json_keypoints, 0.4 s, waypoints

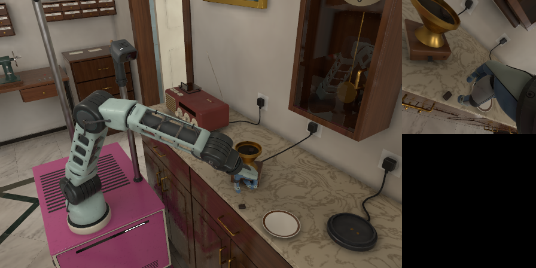R 810 383 90, -1 1 -100, 21 98 1, 22, tips 12 15 104, 13 63 105, 5 36 62, -9 34 55, -18 33 50. Camera 1435 -145 755, -75 44 -49, 52 85 -4
{"arm": {"points": [810.8, 382.4, 210.4, 805.5, 362.7, 90.2, 814.3, 404.2, 90.5], "thumb": [12.3, 14.7, 104.4], "index": [12.9, 63.1, 105.4], "middle": [5.2, 36.3, 62.3], "ring": [-8.6, 33.9, 55.3], "little": [-18.1, 32.5, 50.4]}}

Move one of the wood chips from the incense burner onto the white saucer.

{"arm": {"points": [798.1, 373.4, 159.3, 787.2, 355.6, 39.3, 807.7, 392.7, 39.4], "thumb": [12.4, 14.6, 104.4], "index": [12.9, 63.2, 105.4], "middle": [5.2, 36.4, 62.4], "ring": [-8.7, 33.9, 55.2], "little": [-17.9, 32.5, 50.5]}}
